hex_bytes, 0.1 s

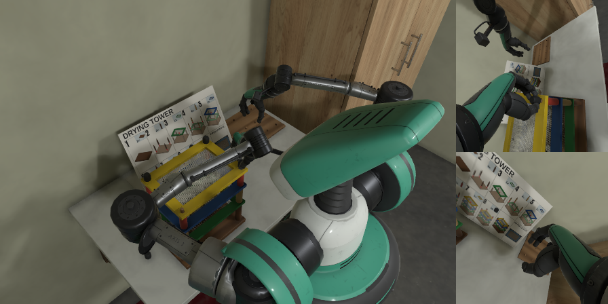R 102 874 1040, 2 100 -4, -71 4 70, 46, tips 15 16 125, 24 77 125, 6 77 125, -10 41 66, -22 39 60. L 56 830 774, -29 95 5, -15 0 -99, 13, tips 15 -33 124, 24 -62 125, 6 -61 125, -10 -42 56, -22 -41 51. Base. Camera 1139, 1 71 70, 100 -2 0

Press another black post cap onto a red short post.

80080080080080080085C80080080080080080080080080080080080080080080080B800828800800800FFF800800800800800800800800800800800800800800800800800800
